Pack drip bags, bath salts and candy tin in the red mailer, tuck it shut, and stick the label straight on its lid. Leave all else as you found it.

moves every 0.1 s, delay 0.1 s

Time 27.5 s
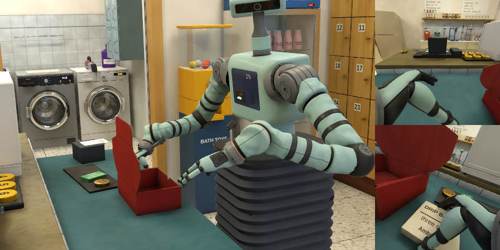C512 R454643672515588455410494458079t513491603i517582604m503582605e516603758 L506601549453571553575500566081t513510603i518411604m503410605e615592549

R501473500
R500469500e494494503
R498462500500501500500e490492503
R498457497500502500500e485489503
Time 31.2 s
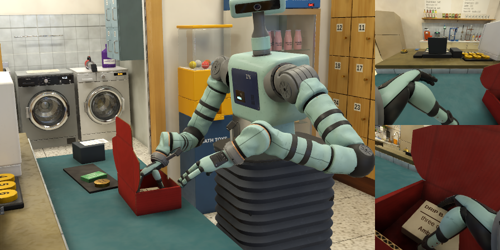C512 R469640617512588454408493462079t513491604i518583605m503583605e507614717 L506601549453571553575500566081t513510603i518411604m503410605e615592550

R500505501t500508502i500494501m500497500
Rt500499500i500501500m500501500
Ri500502500m500502500
Rt499500500i500502500m500502500
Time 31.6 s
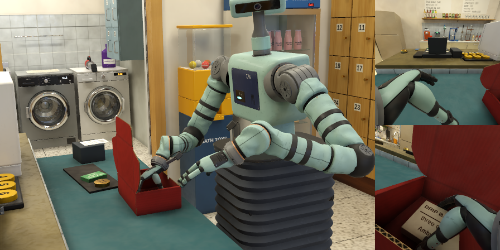C512 R469642617512588454408493462080t514487603i518585604m503585605e507614717 L506601549453571553575500566081t513510603i518411604m503410605e615592550

Rt499500500i500501500m500502500
Rt500497499i500503500m500506500
Rt499495497i500508498m500507499
Ri500506498m500505499
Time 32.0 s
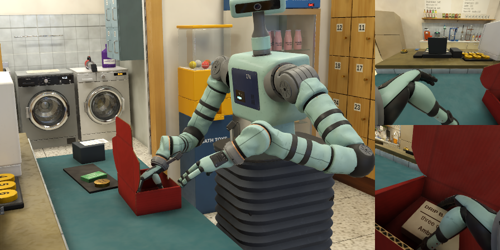C512 R469642617512588454408493462080t513484601i518590604m503591605e507614717 L506601549453571553575500566081t513510603i518411604m503410605e615592550

Rt500500499i500502499
Rt500503502i500499500
hold
Rt500502501
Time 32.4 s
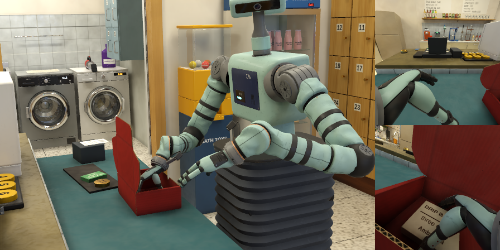C512 R469642617512588454408493462080t513485602i518592603m503593604e507614717 L506601549453571553575500566081t513510603i518411604m503410605e615592550

Rt500502500
Rt500501500m501500500
hold
hold
R501489502
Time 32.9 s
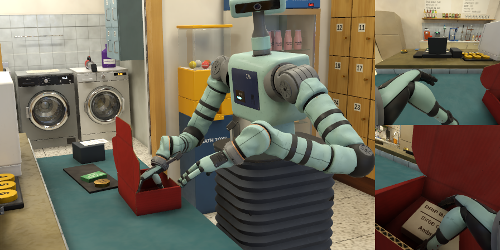C512 R469642617512588454408493462080t513487602i518592603m504593604e507614717 L506601549453571553575500566081t513510603i518411604m503410605e615592550

R501478503
R500468504
R499461506500501499500t500503501i500497501m500497501
R498461514500502499500t500508502i500492502m500491501e492496504
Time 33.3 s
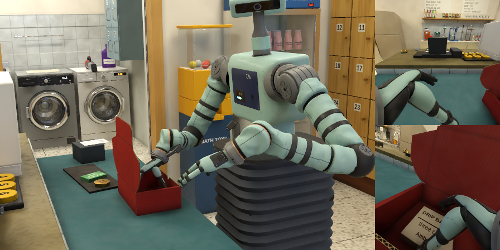C512 R469632618512588454408493462080t513487602i518592603m504592604e506613716 L506601549453571553575500566081t513510603i518411604m503410605e615592550

R495466524499504500500t500511502i500489502m500488501
R490476536498507500500m500494501
R487486546498510500500t500504501i500497501m500499500
R486490550498510500500t500502500i500498500m500497500
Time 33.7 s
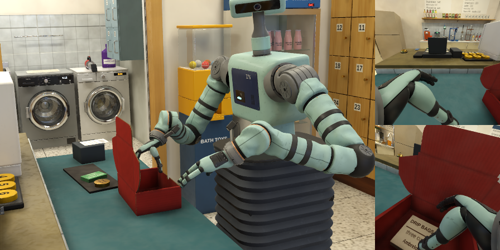C512 R465619630509587452405493470072t513497604i518581605m504583605e506613726 L506601549453570553575500566081t513510603i518411604m503410605e615592549

R486492550498510500500e510496535
R486492550498511500500t500501500i500499500e510494535
R485492550498512499500
R483494549498513499500
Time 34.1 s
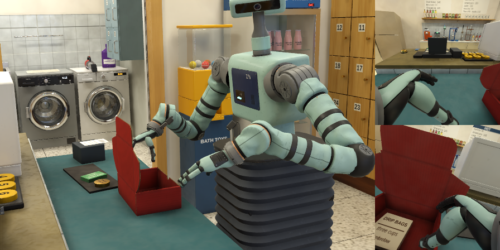C512 R458616651501585448401493486068t513499604i518580605m504580605e511611741 L506601549453571553575500566081t513510603i518411604m503410605e615592549

R480496546498514500500
R477499540497516500500
R476503533497517500500
R475506526497518500500
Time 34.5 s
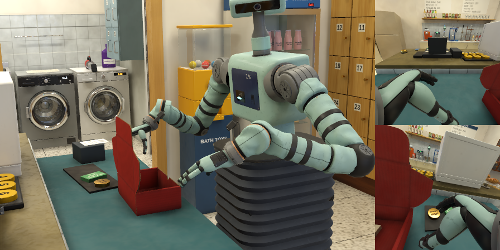C512 R448614669490583445401494508068t513499604i518580605m504579605e516610748 L506601549453571553575500566081t513510603i518411604m503410605e615592549

R473507521497518500500
R473508516497518500500
R473509513497519500500e498507482
R473510512497519500500
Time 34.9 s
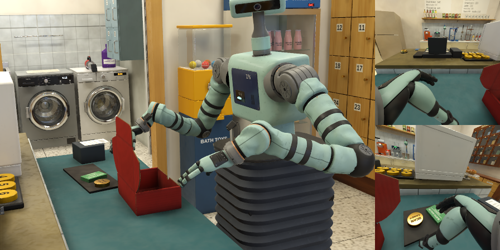C512 R436618677476580446406496534068t513499604i518580605m504579605e516612742 L506601549453571553575500566081t513510603i518411604m503410605e615592549

R473510512497518501500
R473510511496518501500
R475509511496518500500
R479508509497516500500
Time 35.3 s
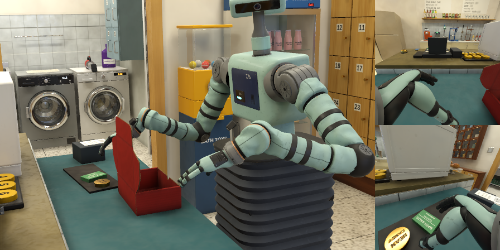C512 R423623682462578449419499558068t513499604i518580605m504579605e514615733 L506601549453571553575500566081t513510603i518411604m503410605e615592550

R484506507498512500500
R491503504
hold
hold
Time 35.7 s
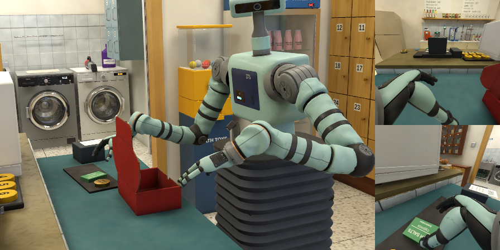C512 R417625684456577453428501569068t513499604i518580605m504579605e512615729 L506601549453571553575500566081t513510603i518411604m503410605e615592550

hold
R501499501500501500500
Rt500498500i499503500m500488498
Rt500495500i497506500m500467484
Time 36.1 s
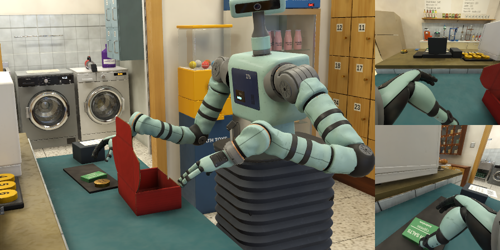C512 R417625684456577454428500570068t513498604i518581605m504576605e512615728 L506601549453571553575500566081t513510603i518411604m503410605e615592550

Rt500492499i496508499m501462469
Rt500493499i496505499m501474464
Ri498503499m501488476
Rm501496490
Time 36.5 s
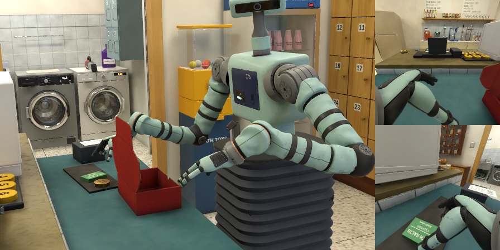C512 R417625684456577454428500570061t513490603i513588604m505538568e512615728 L506601549453571553575500566081t513510603i518411604m503410605e615592550

Rm500499494
Rm500500496
R498503499t500505501i500495501e497498502
R494510496e495498500
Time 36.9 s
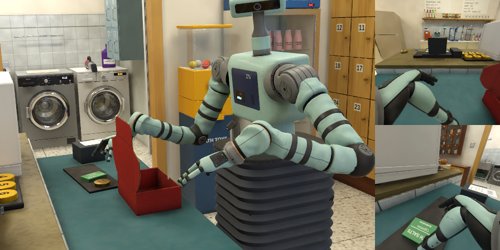C512 R416626684456577454428500570059t513491604i513588604m505537563e512615728 L506601549453571553575500566081t513510603i518411604m503410605e615592550

R492517493t500505501i500496501e494499496
R490522491t500504501i500497501e494499494
R491521492t500507501i500492501m500500499e494498494
R494518494t500502500i500497500m501500500e496499495
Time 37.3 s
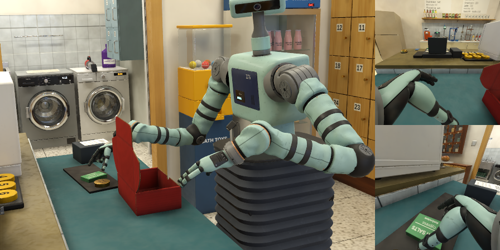C512 R412635680456577454428500570049t513497605i513581606m505537562e509614726 L506601549453571553575500566081t513510603i518411604m503410605e615592549

R496514497t500503501i500497501e497499496
R498512498t500511501i500489501m500500498e498499497
R499509499t499500500i500499500m499500500e498499498
R500504500t500506500i500494500m500500499e499500499
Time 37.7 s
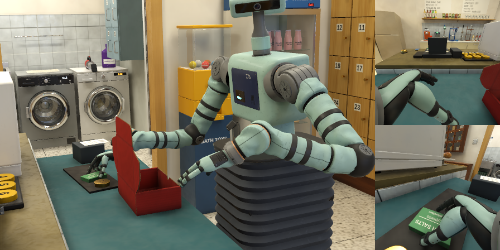C512 R411641679456577454428500570038t513504606i513573607m505537561e509614725 L506601549453571553575500566081t513510603i518411604m503410605e615592550

Rt500511500i500489500m500500497e499500500
Rt501516499i501484499m500500497
Rt500493499i500506499m500500502
Rt500501500i500499500m500500502
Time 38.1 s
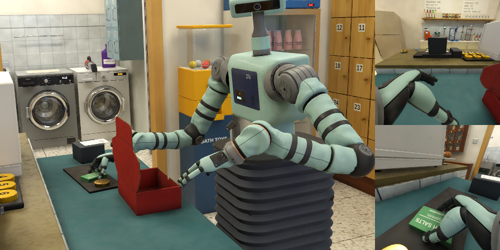C512 R411641678456577454428500570035t513506606i513571606m505537560e508614725 L506601549453571553575500566081t513510603i518411604m503410605e615592550

Rt500510500i500490500m500500499
Rt501518499i501482498
Rm500500497
Rt501517498i501484498m500500497
Rt501519497i501483497
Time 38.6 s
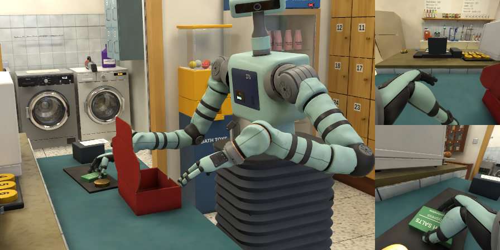C512 R411641678456577454428500570034t513507605i513570606m505537558e508614725 L506601549453571553575500566081t513510603i518411604m503410605e615592550

Ri501482497m500500497
hold
hold
Rm500500498
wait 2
R500489501
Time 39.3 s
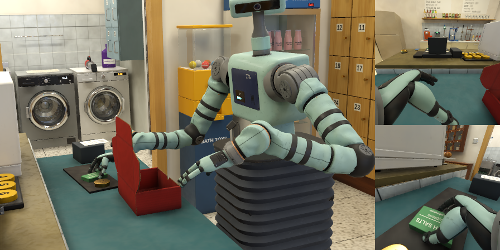C512 R411641678456577454428500570034t513507605i513570606m505537554e508614725 L506601549453571553575500566081t513510603i518411604m503410605e615592550

R501479501
R504474500500498501500
R509473499500495501500
R517476498500490500500e504499516
